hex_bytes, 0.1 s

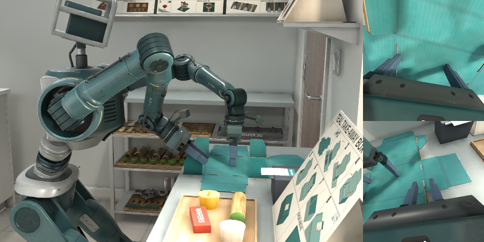R 71 421 1407, 79 59 -14, -16 -2 -99, 30. L 180 461 1549, -1 100 -1, -15 -1 -99, 110. Base. Camera 476, 0 21 98, 100 0 0

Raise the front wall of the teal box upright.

79F7FA83781194B7F9BA97FD80281A800800800006800800800
